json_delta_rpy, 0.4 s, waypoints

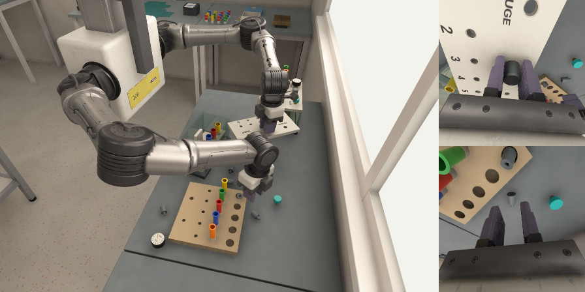R 567 -237 98, -1 0 -100, 45 89 0, 27. L 550 14 154, 1 0 -100, 62 -78 0, 23. Base. Camera 636 -747 739, -24 70 -67, 94 33 1

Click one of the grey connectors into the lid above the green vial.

{"right": {"position": {"x": 43.2, "y": -29.8, "z": -50.5}, "rotation": {"roll": -0.5, "pitch": -0.3, "yaw": -6.5}}, "left": {"position": {"x": -40.8, "y": -7.1, "z": 17.2}, "rotation": {"roll": 0.2, "pitch": 0.5, "yaw": -22.9}, "grip": 0.00}, "base": {"forward": 0.0, "left": 0.5, "turn_left": 0.0}}
